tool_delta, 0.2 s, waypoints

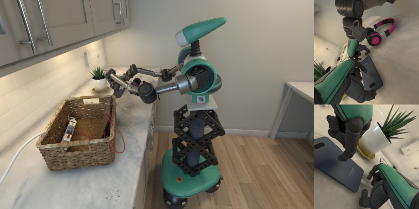R -296 581 1378, -7 97 22, -98 -10 14, 18, tips 17 24 107, 17 70 107, 6 44 73, -10 40 65, -21 39 59. L -308 549 1228, -13 99 9, -11 7 -99, 36, tips 19 -14 124, 16 -86 126, 6 -44 74, -10 -40 67, -21 -39 59. Base. Camera 1494, 0 47 88, 100 -1 0

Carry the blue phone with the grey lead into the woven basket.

R500500501500500500499t500500500i500499500m500500502r500500501l500500500 L498502488500500500506t496507500i500499500m500500500r500500500l500500499 B500500500
